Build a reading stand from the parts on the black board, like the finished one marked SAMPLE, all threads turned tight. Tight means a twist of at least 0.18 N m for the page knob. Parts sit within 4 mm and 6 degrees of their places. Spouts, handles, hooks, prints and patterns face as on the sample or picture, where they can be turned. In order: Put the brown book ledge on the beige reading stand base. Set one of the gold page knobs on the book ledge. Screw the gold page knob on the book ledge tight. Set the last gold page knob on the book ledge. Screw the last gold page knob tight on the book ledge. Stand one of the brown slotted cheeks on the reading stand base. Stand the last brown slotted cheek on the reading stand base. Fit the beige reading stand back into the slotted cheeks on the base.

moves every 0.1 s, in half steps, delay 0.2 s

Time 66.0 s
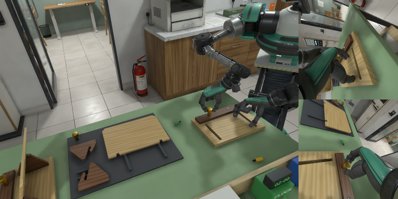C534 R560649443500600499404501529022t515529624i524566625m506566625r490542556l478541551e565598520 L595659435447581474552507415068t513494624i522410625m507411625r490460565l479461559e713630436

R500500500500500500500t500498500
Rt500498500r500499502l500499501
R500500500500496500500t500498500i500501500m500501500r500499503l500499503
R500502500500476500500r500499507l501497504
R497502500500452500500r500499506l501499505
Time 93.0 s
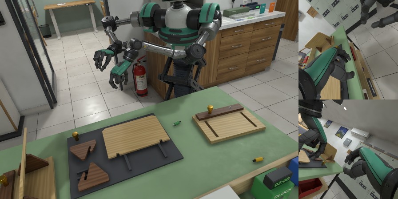C534 R424615505469562428474421444017t515531624i524562625m507563625r490540566l479539559e419589634 L450630483498600501588501548040t515481624i524426625m506425626r490460566l478461560e549609516

B539490502
B540490502
B541490502
B541489502
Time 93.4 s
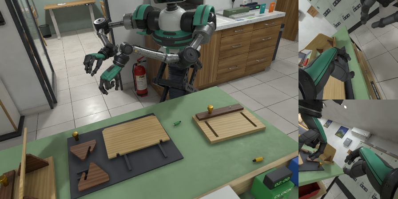C534 R413615493469562428475421444017t515531624i524562625m507563625r490540566l479539559e407589621 L439630470498600501587501549040t515481624i524426625m506425626r490460566l478461560e538609504

B541489502
B540490502
B539491502
B538490502
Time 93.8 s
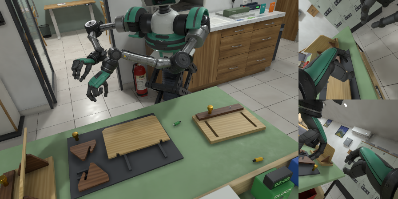C534 R403615480469562428475421443017t515531624i524562625m507563625r490540566l479539559e395589607 L429630458498600501587501549040t515481624i524426625m506425626r490460566l478461560e526609491

B537490502
B535491502
B533492502
B530493502
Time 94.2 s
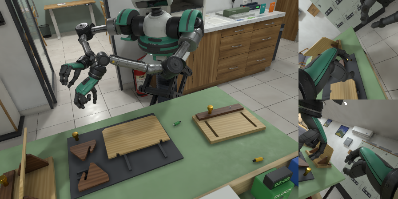C534 R391615465470562427475421443017t515531624i524562625m507563625r490540566l479539559e383589594 L417630443498600501587501550040t515481624i524426625m506425626r490460566l478461560e516609478

B527493501
B524494501
B521495501
B517496501
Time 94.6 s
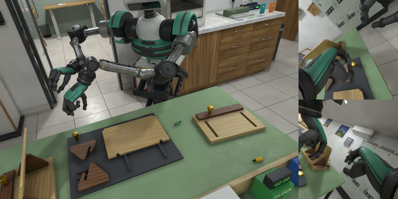C534 R382615455470562427476421443017t515531624i524562625m507563625r490540566l479539559e374589583 L409630432498600501587501550040t515481624i524426625m506425626r490460566l478461560e507609468

B513496501
B510497501
B506498500
hold
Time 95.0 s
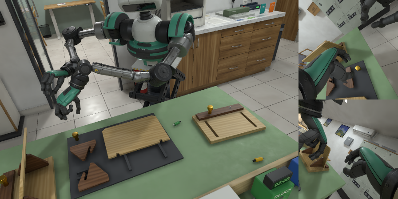C534 R377615448471562427476422443017t515531624i524562625m507563625r490540566l479539559e369589577 L404630426498600501586501550040t515481624i524426625m506425626r490460566l478461560e502609462

hold
hold
hold
hold
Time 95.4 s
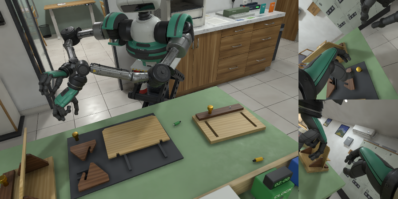C534 R376615447471562427476421443017t515531624i524562625m507563625r490540566l479539559e368589576 L403630425498600501586501550040t515481624i524426625m506425626r490460566l478461560e501609461

L500502500
L498516499
L498534496
L498556493498500499500e508508499
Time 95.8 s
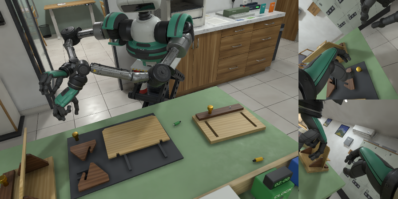C534 R376615447471562427476421443017t515531624i524562625m507563625r490540566l479539559e368589576 L403630425498600501586501550040t515481624i524426625m506425626r490460566l478461560e501610461

L497568492e510508498
L499560492e504510501
L500542494500498500500e502512504
L500520497
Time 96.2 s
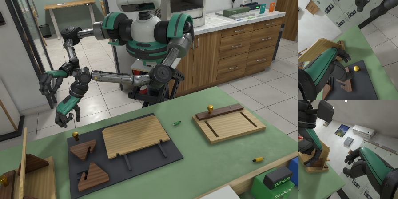C534 R376615448471562427476421443017t515531624i524562625m507563625r490540566l479539559e368589576 L402639424499600501587501550040t515481624i524426625m506425626r490460566l478461560e502611462

L499506502500500500500
hold
hold
hold
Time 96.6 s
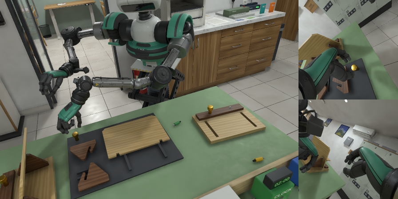C534 R376615447471562427476421443017t515531624i524562625m507563625r490540566l479539559e368589576 L402647424499600501586500551040t515481624i524426625m506425626r490460566l478461560e503613462

hold
L501514498
L502528501498500499500
L502534501
L500530500
L500528500
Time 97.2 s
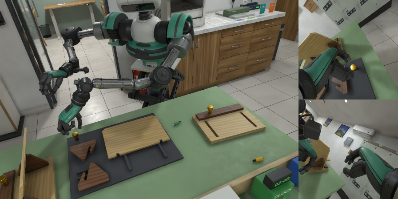C534 R376615448471562427476421443017t515531624i524562625m507563625r490540566l479539559e368589576 L402649424500600500586500551040t515481624i524426625m506425626r490460566l478461560e503614463

L502524501
L502514501
hold
L500500500
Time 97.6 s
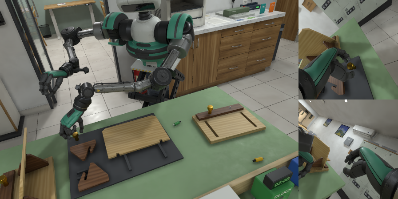C534 R376615447471562427476421443017t515531624i524562625m507563625r490540566l479539559e368589576 L402655424500600500586500551040t515481624i524426625m506425626r490460566l478461560e503616464

Lt500497500i500503500m500503500
Lt500491500i500508500m500509500
Lt500497500i500503500m500503500
Lt500494499i500503500m500503499r500500499l501500499
Lt500499500i500502500m500503500l501500500
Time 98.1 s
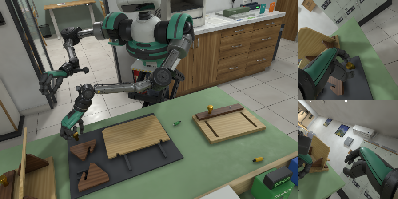C534 R376615447471562427476421443017t515531624i524562625m507563625r490540566l479539559e368589576 L402656424500600500586500551035t515478624i524429625m506428626r490460566l478461560e503616464

Lt500496500i500505500m500505500
Li500505500m500505500
Lt500496500i500504500m500504500
Lt500497499i500501499m500502499
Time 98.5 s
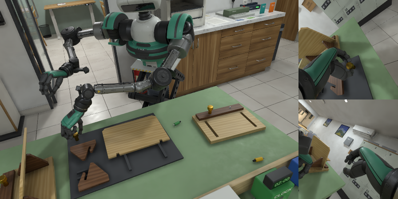C534 R376615447471562427476421443017t515531624i524562625m507563625r490540566l479539559e368589576 L402656424500600500586500551025t515474624i524433625m506433625r490460566l479461560e503616464

Lt500490497i499504498m500504498r500500498l500500498
Lt501484495i499507498m499507497r500500497
Lt501484495l501500497
Li499508498m500508497r500500497
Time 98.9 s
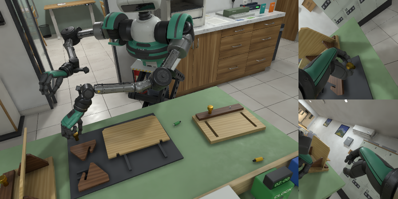C534 R376615447471562427476421443017t515531624i524562625m507563625r490540566l479539559e368589576 L402656424500600500586500551021t515472624i524435625m506436625r490460565l479461559e503616464

Lr500500497l501499497
Lt501486496i498509498m500508497
Lr500500497l500500498
Ll500500498
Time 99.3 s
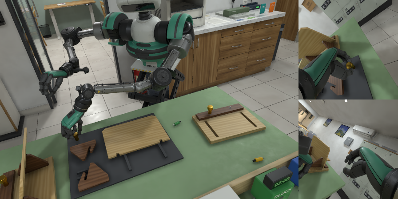C534 R376615447471562427476421443017t515531624i524562625m507563625r490540566l479539559e368589576 L402656424500600500586500551019t515470623i524436625m506436625r490460562l479461557e503616464

Lr500499497l500500498
L500488500
L500476500i499508497r500499498l500499498
L500460500
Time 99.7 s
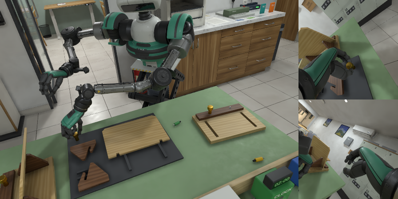C534 R376615447471562427476421443017t515531624i524562625m507563625r490540566l479539559e368589576 L402656424500600500586500551019t515470624i523436626m506436625r490460559l479460553e503616464

L500452500
L500450500t501485496r499499499l500499499
L500460503
L500476503
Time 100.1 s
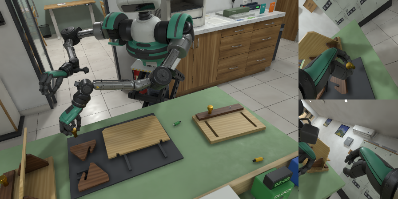C534 R376615447471562427476421443017t515531624i524562625m507563625r490540566l479539559e368589576 L402649423500600500586500551019t515470624i524436625m506436625r490459557l478459552e502614463

L500490500
hold
hold
R514502493510498504500t500494500i500506500m500506500 L517494502500490500500
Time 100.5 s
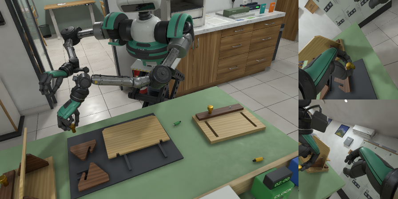C534 R376615447471562427476421443017t515531624i524562625m507563625r490540566l479539559e368589576 L402644424500600500586500551019t515471624i524436625m506436625r490458556l478458551e502612462

R527508487522496506500t500489500i500512500m500511500 L536488502500480500500
R540510482530492508500t500484500i500516500m500516500 L551484502500470500500
R544512480533490510500t500482500i500518500m500518500 L558484503500466500500
R543514481533486510500t500483500i500516500m500517500 L561482503500464500500
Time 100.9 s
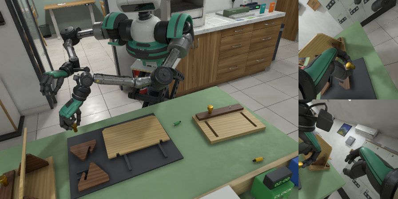C534 R379616446470566431478425437026t515526624i524567625m507568625r490540566l479539559e368588574 L405643424500600500582500557019t515471624i524436625m506436625r490458556l478458551e505614461

R540514482532484509500i500511500 L563482504501462498500
R540512482529480509500 L563480504501462498500e535510490
R540512482528476511500 L563480504501462498500
R540512482528474511500e503472463 L562482501501462498500
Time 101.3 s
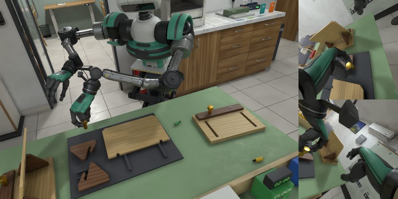C534 R388619443471579446490442419066t515506625i524588625m507588626r490540566l479539559e367586565 L418639424499600500565500576019t515471624i524436625m506436625r490458556l478458551e513619460

R537512482525474511500e505470464 L562482501501462498500
R536512483521472510500e507474464 L563482504500462500500
R536512486521470510500 L563480504498462499500
R535512488519470509500 L563482504500464497500
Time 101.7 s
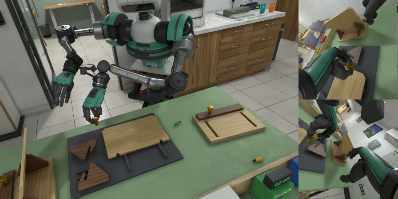C534 R396623439473586458510459409070t515504624i524589625m507589625r490540566l479539559e368580557 L432636424499600501541500591019t515471624i524436625m506436625r490458556l478458551e520621459

R533512486516468509500 L563480504501464498500
R533512486513466509500 L564482502501462498500
R533510486513466509500 L561480503501462498500e540456466
R532512485511466509500 L558478503500464500500e568398434
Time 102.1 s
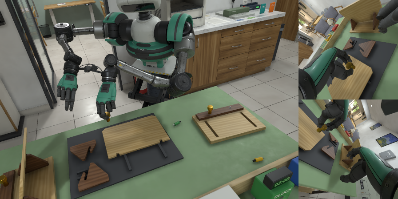C534 R403626436475590464533473410070t515504624i524589625m507589625r490540566l479539559e370576550 L445632425499600500516500599019t515471624i524436625m506436625r490458556l478458551e525623459

R530512486509464508500 L564478500500462500500e575370435
R532512488509464508500 L567482499503460500500e563378454
R530510489506464508500 L564480500503462500500e550394472
R530514489505464507500 L554484502501468498500e537418485
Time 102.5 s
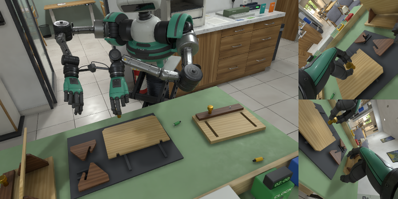C534 R410629433478591466557483419070t515504624i524589625m507589625r490540566l479539559e372572544 L458628426499600499489501599019t515471624i524436625m506436625r490458556l478458551e536607449

R529510488503464505500 L541486501501476498500e524440494
R528510490502462507500 L523492501e513468498
R528510490500462506500 L506494500503496500500
R528514490499462504500 L500498500
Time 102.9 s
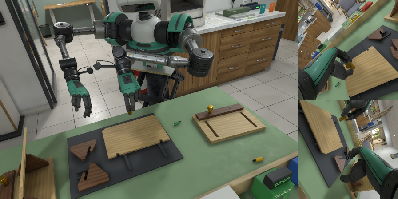C534 R417631430483592464576490436070t515504624i524589625m507589625r490540566l479539559e374573538 L469625426500600499466500594019t515471624i524436625m506436625r490458556l478458551e545589445

R529512488496462505500
R528512490496462505500
R528510490495462503500e518524473
R528512490495462503500
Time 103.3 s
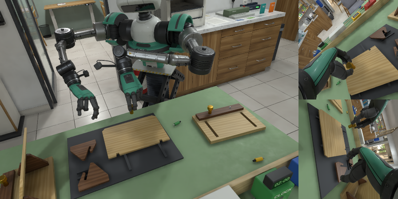C534 R423634427490591460591493460070t515504624i524589625m507589625r490540566l479539559e377580532 L470625426500600501464499593019t515471624i524436625m506436625r490458556l478458551e546588445

R526512491493464502500
R526514491493464502500
R525510490492464501500
R525510490492464501500
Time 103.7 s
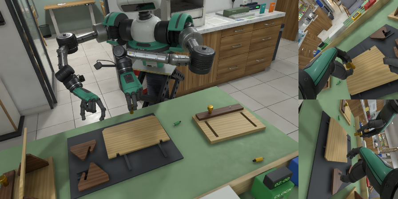C534 R429636425500589455599493487070t515504624i524589625m507589625r490540566l479539559e381586526 L470625426500600501464499593019t515471624i524436625m506436625r490458556l478458551e546587445

R525512490490464499500
R526512488489464498500
R525512490489466498500
R521510491490470499500e529508472
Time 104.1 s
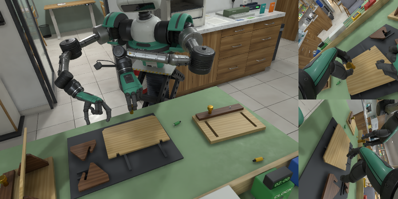C534 R435638422513586451599494514070t515504624i524589625m507589625r490540566l479539559e386591520 L470625426500600501464499593019t515471624i524436625m506436625r490458556l478458551e546587445

R517508493493476499500
R510502495496486499500
hold
hold
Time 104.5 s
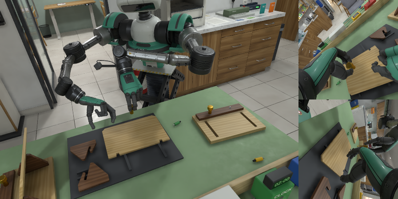C534 R440641420525582449593494536070t515504624i524589625m507589625r490540566l479539559e393594514 L470625426500600501464499593019t515471624i524436625m506436625r490458556l478458551e546588445

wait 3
R499500502
hold
R499500502
hold
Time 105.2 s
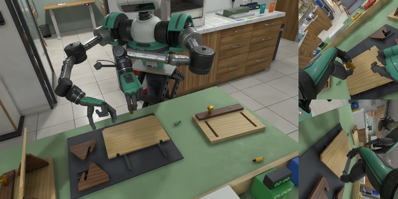C534 R440641420526582449592494538070t515504624i524589625m507589625r490540566l479539559e393595514 L470625426500600501464499593019t515471624i524436625m506436625r490458556l478458551e546588445

hold
B500500502
B500500509
B500500520
B500500531
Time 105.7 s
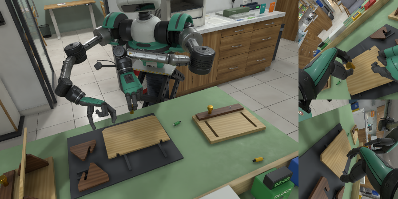C534 R440641420527582449592494538070t515504624i524589625m507589625r490540566l479539559e393595514 L470625426500600501464499593019t515471624i524436625m506436625r490458556l478458551e546588445

B501500541
B501500549
B501500557
B501500565
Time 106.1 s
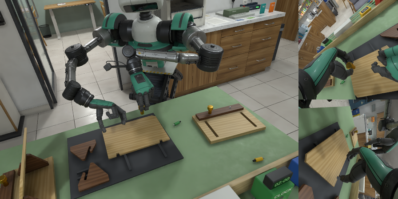C534 R455641415532582452588494547070t515504624i524589625m507589625r490540566l479539559e397595505 L484625423500600501455499589019t515471624i524436625m506436625r490458556l478458551e555588449

B501500572
B501500576
B501500579
B501500581
